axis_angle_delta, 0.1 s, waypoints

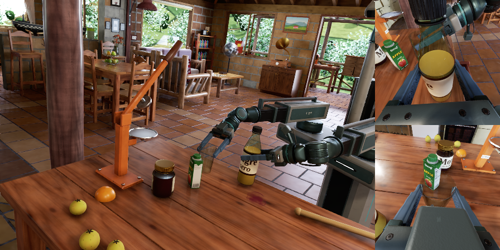R 760 17 100, 77 46 -44, 51 -86 -1, 61. L 638 111 117, 46 -81 -37, -87 -50 0, 63. Camera 1265 896 521, -40 -86 -31, -92 39 10

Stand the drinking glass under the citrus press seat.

right position: 5.5 -2.3 0.0; rotation: 0.62 -0.79 0.06 0.2; gripper: 5.1
left position: 0.7 -1.8 -0.2; rotation: 0.99 -0.08 0.15 0.3; gripper: 5.3
